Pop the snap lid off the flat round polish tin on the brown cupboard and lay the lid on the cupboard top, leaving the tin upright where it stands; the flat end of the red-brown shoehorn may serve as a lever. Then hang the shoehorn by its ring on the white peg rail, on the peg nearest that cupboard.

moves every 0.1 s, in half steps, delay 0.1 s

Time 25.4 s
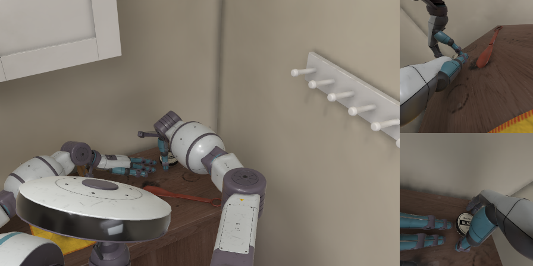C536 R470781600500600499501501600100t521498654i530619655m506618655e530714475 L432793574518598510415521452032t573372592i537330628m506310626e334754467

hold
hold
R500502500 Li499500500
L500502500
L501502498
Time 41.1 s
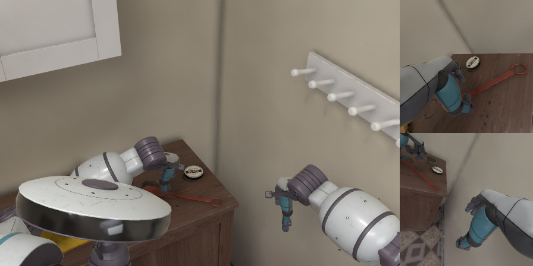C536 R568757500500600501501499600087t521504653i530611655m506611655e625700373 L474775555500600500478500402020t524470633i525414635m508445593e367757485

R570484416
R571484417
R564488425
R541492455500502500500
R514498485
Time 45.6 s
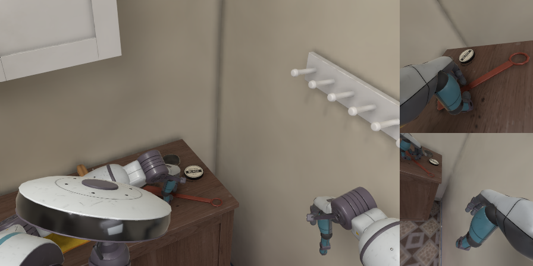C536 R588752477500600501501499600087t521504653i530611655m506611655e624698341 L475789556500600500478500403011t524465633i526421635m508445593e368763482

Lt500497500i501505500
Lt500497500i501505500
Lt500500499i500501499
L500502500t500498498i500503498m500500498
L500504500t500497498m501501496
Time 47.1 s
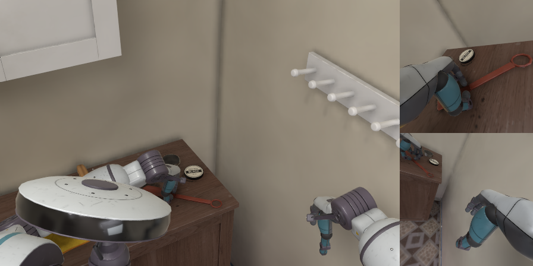C536 R588752477500600501501499600087t521504653i530611655m506611655e624698341 L475789556500600500478500403007t524463633i527425635m509446581e368763481

L500494500
L500482500
L500460500
L500442500
L500438500
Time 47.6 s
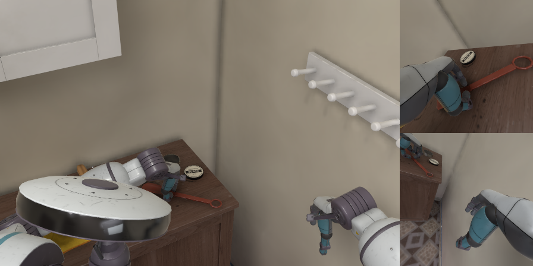C536 R588752477500600501501499600087t521504653i530611655m506611655e624698341 L475785556500600500478500403007t524463634i527426635m509445579e368761482

L499448502
L499470502
hold
hold
L494468468509488496500e488496497
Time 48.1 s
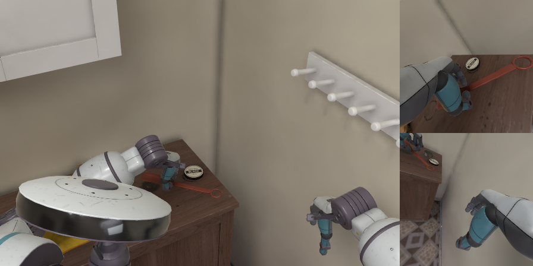C536 R588752477500600501501499600087t521504653i530611655m506611655e624698341 L475774556500600500478500403007t524463634i527426635m509445579e369758485

L487434435519476493500e480498494
L485416419521470490500e485502493
L488418421520470487500e499504497
L496418429520472484500
L502424433516474482500
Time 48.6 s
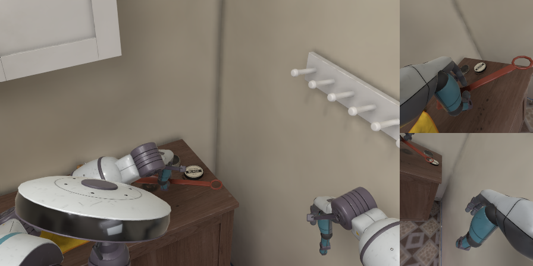C536 R588752477500600501501499600087t521504653i530611655m506611655e624698341 L473759542507599515497515401007t524463634i527426635m509445579e366758484

L509424437514474478500
L513424442515476476500e543506511
L519434451513480475500e543502511
L522444462511484476500e530484519
L528448468511488476500e504436538
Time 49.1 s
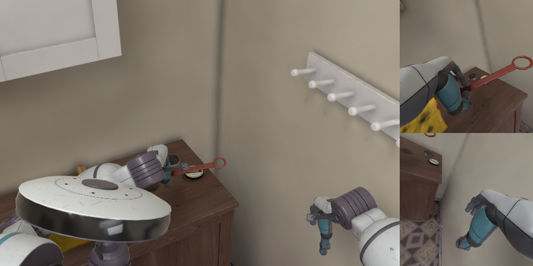C536 R588752477500600501501499600087t521504653i530611655m506611655e624698341 L476739527522592532523528407007t524463634i527426635m509445579e374760485

L533444471510488473500e491402551
L537440471510488469500e502404549
L546442472511490464500e524436534
L554446478511492464500e540468523
L561450486511494464500e554494513
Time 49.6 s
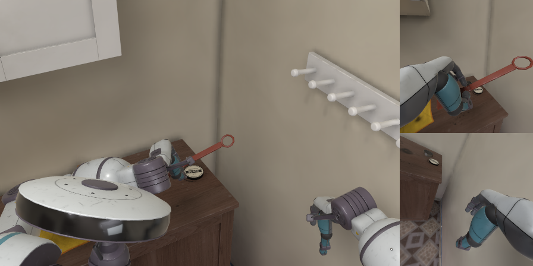C536 R588752477500600501501499600087t521504653i530611655m506611655e625698341 L488722519543577547542529414007t524463634i527426635m509445579e379741496

L565454491511496464500e562512506
L570456495512496463500e564518503
L575458498512496463500e568518501
L581462504512498463500e566520497
L585466509512498463500e568522493
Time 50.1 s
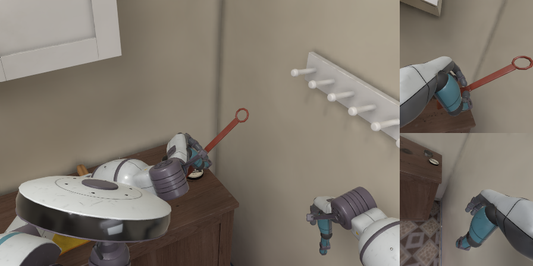C536 R588752477500600501501499600087t521504653i530611655m506611655e624698341 L504711518561557555553522418007t524463634i527426635m509445579e393743498

L589468514512498463500t503491496i501508496m500499499e569520492
L592468516512498463500e573520489
L597470519510498461500e577520487
L602474522510498461500e581518485
L603478525512498463500e580514482
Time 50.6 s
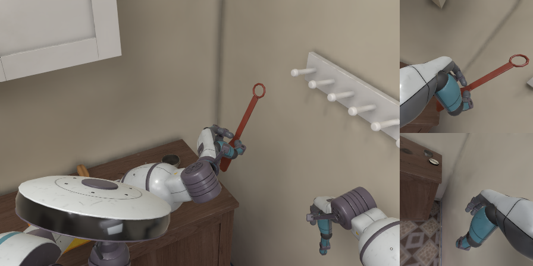C536 R588752477500600501501499600087t521504653i530611655m506611655e625698341 L528701523574529561560511421008t526463634i527426635m509444579e412748496

L603480528511498464500e582510479
L602480529510496466500e586506476
L588484525507496471500e575502479
L548494514504498483500
L514498504
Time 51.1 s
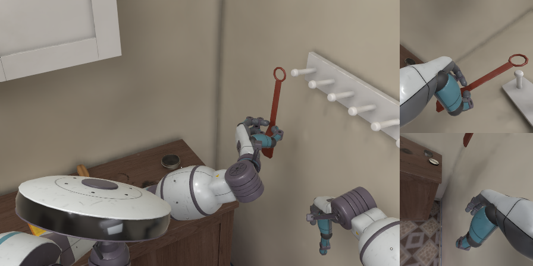C536 R588753477500600501501499600087t521504653i530611655m506611655e624698341 L556693531576500565565498424008t526463634i527426635m509444578e436749491

hold
R497498501 L497500501
hold
hold
L502502501
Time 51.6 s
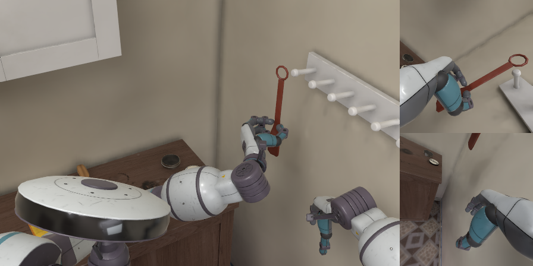C536 R588752477500600501501499600087t521504653i530611655m506611655e625698341 L557693531576498565565497424008t526463634i527426635m509444578e436749491

L499502502
hold
hold
Lt500491496
L502500501
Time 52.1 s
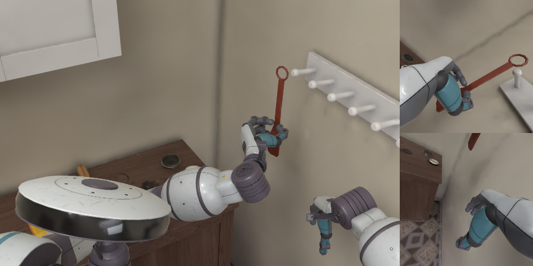C536 R588752477500600501501499600087t521504653i530611655m506611655e625698341 L557694531576498565565497424008t526463634i527426635m509444578e436750491

L513504506
L527508510
L534510514
L531508515e517492499
L526506514
